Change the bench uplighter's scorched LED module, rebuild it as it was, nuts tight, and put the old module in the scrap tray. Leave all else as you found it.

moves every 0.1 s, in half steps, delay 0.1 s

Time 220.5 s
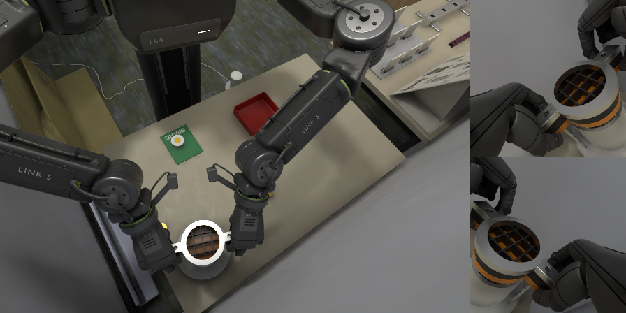C565 R482641263513599497540492409014t513521604i520549605m505546605r491536547l482535543e397574304 L514641270490599491498509600014t513479604i520451605m505454605r492465547l482465543e564572351

R501484503 L501484503
R501470503 L501470503
R500458504 L500458504
R500450504 L502450505
R501440507t500514496i499494498m499493497 L503440508t499487497r500499499
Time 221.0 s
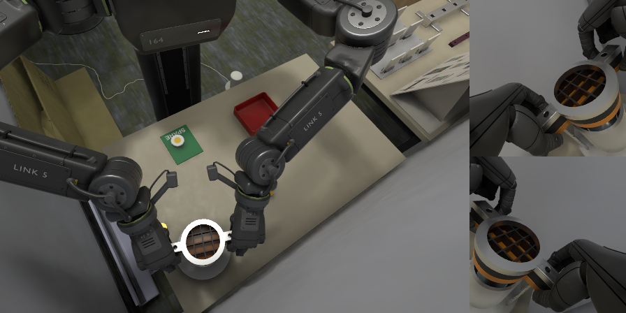C565 R482637263513599497540491409014t513521604i520549605m506546605r491536547l482535543e397573305 L514637270490599491498509600014t513479604i520451605m505454605r492465547l482465543e565571352

R504434515t501516496i499493498m499492497 L504434515t499486496i498507497m500506497e508462515
R512450539t501518495i499492497m498491496 L512450539t500484495i498508497m500507497e523464526
R521474568 L521476568e543474540
R532504597 L532506597e561490553
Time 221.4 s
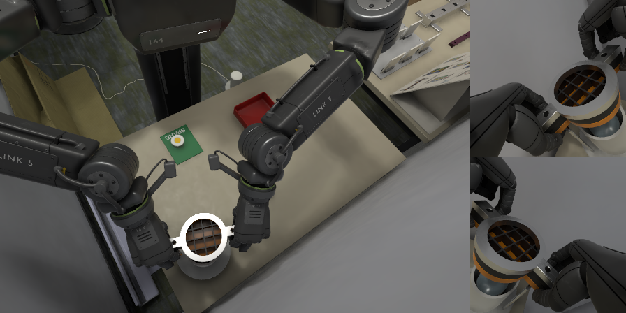C565 R483628265513599496540491409014t513521604i520549605m506546606r491536547l482535543e395569306 L514628272490599491498509600014t512479604i519451605m505454605r492464547l482465543e567565354

R538524615m500492496 L540524616t500485496e572504563
R541542623 L543542624e574518568
R540554621 L541556623e569534566
R534578607 L535580609e555552552
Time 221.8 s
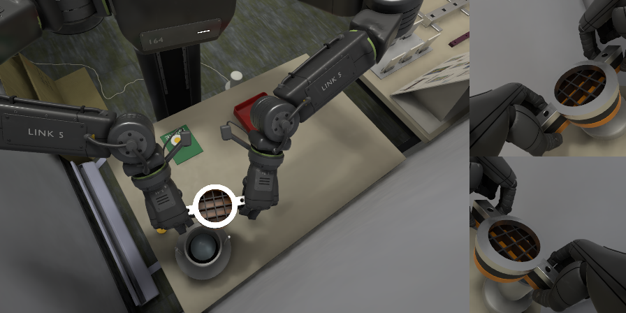C565 R488630281513599496540491409014t513521605i521549605m505546606r491536547l482535543e399569304 L520630288490599490498510600014t512479604i519451605m505454606r492464547l482465543e578564364

R526598585 L527600588e542566538
R516618559 L516620559e522584515
R509630533e545578488 L508632535e509592500
R503634517e534584494 L502636519e497596492
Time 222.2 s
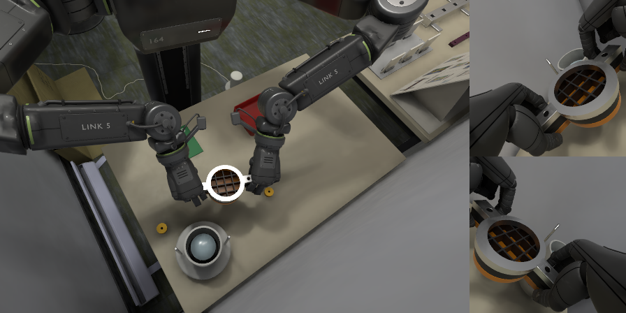C565 R493645296513599496540491409014t513521605i521549605m505546606r491536547l482535543e409577300 L525645303490599490498510600014t512479604i519451605m505454606r492464547l482465543e586574371

R500630509e529582500 L500630509e490594489
R497608505e521570503 L499608506e485578489
R498580504 L497580505e486558491
R496546503 L498546504
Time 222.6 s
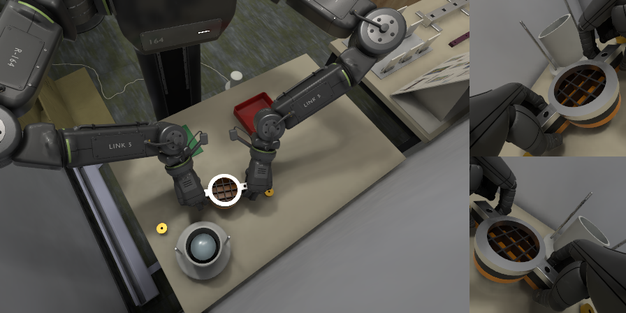C565 R494667298513599497540492409014t513521605i521549605m505546605r491536547l482535543e415591300 L526667305490599491498509600014t512479604i519451605m505454605r492464547l482465543e585589370

Rt499518495
R499506502
hold
hold
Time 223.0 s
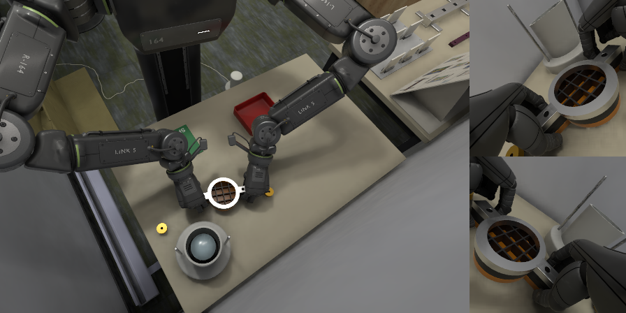C565 R494673299513599497540491409014t513521605i521549605m505546606r491536547l482535543e416595300 L526673306490599491498509600014t512479604i519451605m505454605r492464547l482465543e584593370

Rt500513496i498494498m500494497 L499502502t499488497i499506498m500505497
Rt500505499i499498499m500498499 Lt500496499i500502499m500502499
Rt500499500i500501500m500501500 Lt500501500i500499500m500499500
Rt500499500i501501500 Lt500502500i500499500m500499500
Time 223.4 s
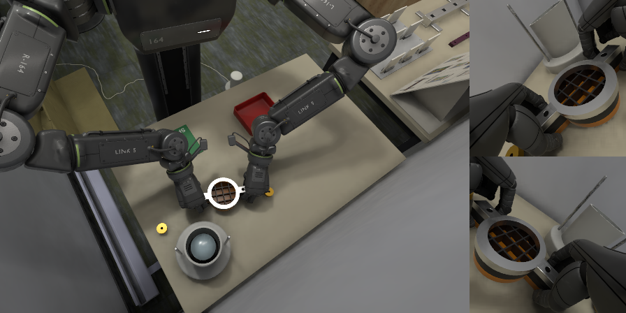C565 R494673298513599497540492409015t513521604i520550605m505547606r491536547l482535543e416595300 L526673306490599491498509600015t512479604i520450605m505453606r492464547l482465543e584593370

Rt500498500i501502500m500502500 Lt500503500i500499500m500499500
Rt500497500i500502500 Lt500503500i500498500m500498500
Rt500494500i500507500m500507499r500500501l500499501 Lt500507501i500493500m500493500r500501501l500500501
Rt500488500i499512500m500516499r500499504 Lt500514501i500487500m500481499r500502503l500501503
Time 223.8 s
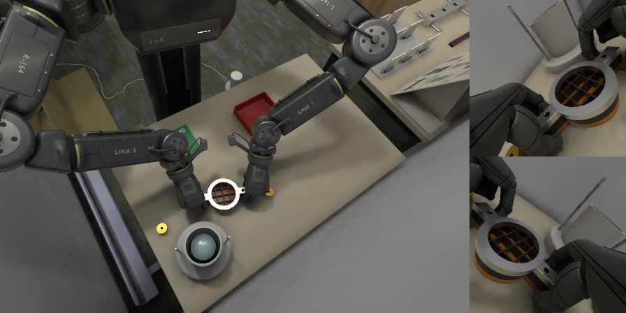C565 R494673298513599497541492409019t513520604i521552605m505549606r491536547l482535543e416594300 L526673306490599491498509600018t513479604i520447605m505451606r492464547l482465543e584593370

Rt500481500i499516500m500520500r500499503l500498504 Lt500522500i500484500m500476499r500501505l500501502
Rt500475498i499517500m500520500r500499505 Lt500529499i500482500m500479500l501501504
Rt500471496i500518500m500518500r500499504 Lt501534495i500482500m500483500r500500502l500500503
Rt500474494i500514500m500514500r500499504 Lt501534491i500482499m500485500r500500502
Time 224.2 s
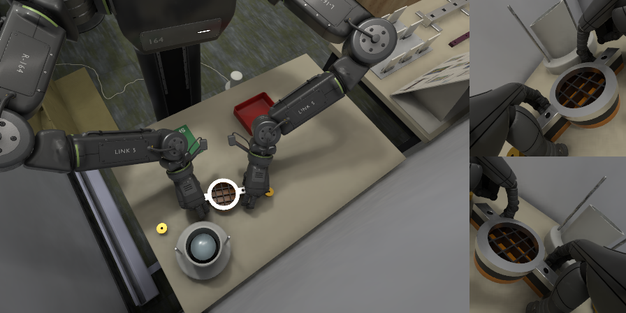C565 R494672298513599497541492409059t513500604i520571606m505571606r492534552l481533546e416594300 L525672305490599491498509600058t512497605i520428606m505426605r492466552l482466547e584593369

Rm500508500r500500502l501500501 Lt502524491m500487500
Rt500503502l501500501 Lt502511494i500492499r500500502l500500501
Rt500512505r500500501l501500501 Lt499492504r500500502
Rt500514505l500500501 Lt498486507r500501502l501501502
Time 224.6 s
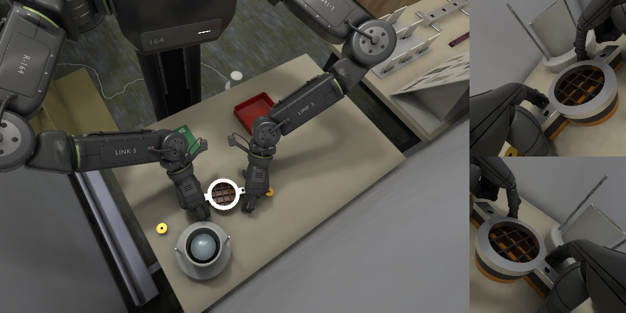C565 R494673298513599497541492409081t513484601i520583606m505582606r492534555l482533548e416595300 L526673306490599491498509600081t515526596i520411604m505411606r492466554l481466549e584593370

Rt500510503l500500501 Lt498486507
Rt500508501l500500502 Lr500500501
R499498502t499507501 L500496500t500495502
R500480500t499506500 L500478500t500496502
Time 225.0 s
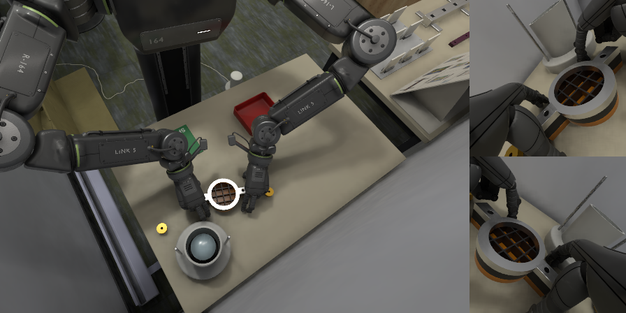C565 R494673299513599497541492409076t513495604i520583606m505582606r492534556l482533549e416594300 L526673306490599491498509600081t512513602i520412605m505411606r492466555l482467550e584593370

R500456500500498500500 L500454500
R500420500500496500500t500500499e484448497 L499420502
R499392502501492503500t500497500e479424497 L499396502501500498500t500501500
R496374498500488504500e485442499 L498382504502502496500e506408505
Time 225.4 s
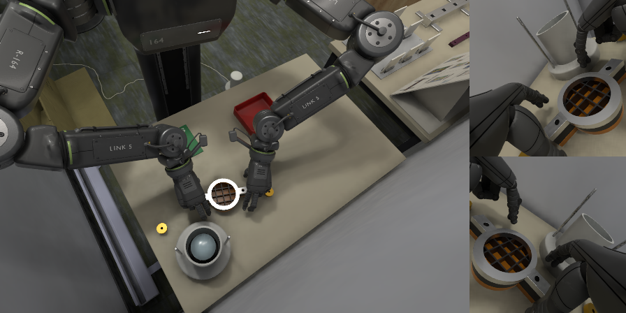C565 R494664298513599497542492409071t512499604i520583606m505582606r492534556l482533550e414591300 L526665305490599491498509600081t513509604i520412605m505411606r492466556l482467550e585589370

R491368491501484507500e463402507 L497378501504502495500e503402508
R480374473501482507500e449398518 L494378495504502495500e493402501
R466384451501480507500 L487380485504502495500e487404500
R452406429501480507500 L473392467504502495500
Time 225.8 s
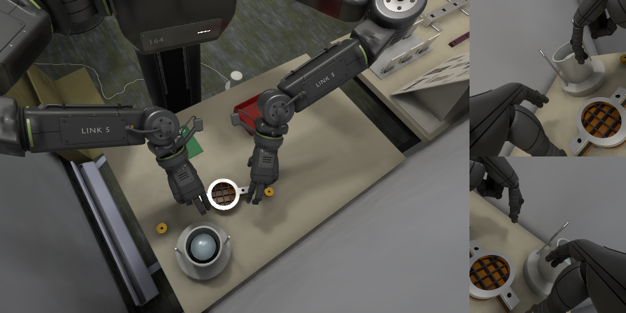C565 R492644296509600498550494413074t512496605i520583606m505582606r492534556l482533550e408576301 L525645305492599493499507600081t513510603i520412605m505411606r492466556l482467550e586574372

R440426412501480507500 L458408445504502495500
R433444399501480507500 L443436424504502495500
R429456393501480507500 L434460411503502495500
R428462391501480507500e454484527 L428480404503502495500e411490421
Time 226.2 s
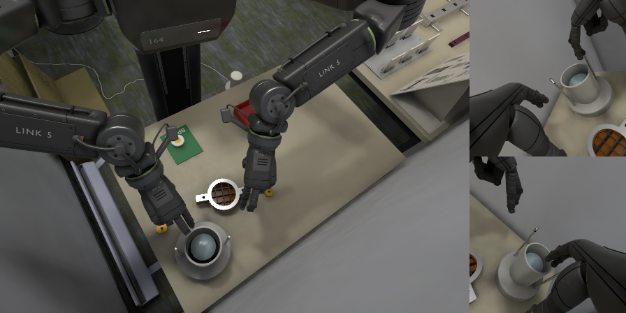C565 R482632281505600500560497420074t512496605i520583606m505582606r492534556l482533550e395566306 L519631296494600496501504600081t513510603i520412605m505411606r492466556l482467550e579562366

R430466396499482506500e468488520 L426490403502502496500e404500422
R440470412497484505500 L426498403502502496500e401514424
R455476432497486505500 L428504404502504496500e400524431
R473484459 L435526414502504496500e404542437
